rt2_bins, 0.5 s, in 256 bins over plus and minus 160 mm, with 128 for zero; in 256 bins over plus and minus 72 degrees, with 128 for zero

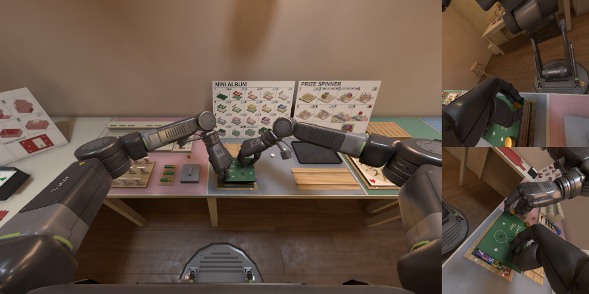R 455 -117 75, 0 0 -100, 0 100 0, 7, tips 14 36 124, 23 58 125, 6 59 125, -10 40 66, -22 39 59. L 401 9 78, 0 -1 -100, 82 58 -1, 19, tips 14 -31 124, 24 -64 125, 5 -65 126, -10 -43 56, -22 -42 51. Base. Head 0 47. Camera 84 -1 603, 66 0 -75, 0 -100 0

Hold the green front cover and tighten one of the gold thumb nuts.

0 129 128 131 128 128 128 229 129 127 128 128 128 128 128 128 128 128 128 128 128 128 128 128 127 128 127 128 128 186 128 129 128 128 127 128 129 127 127 128 129 133 128 130 132 128 128 128 128 128
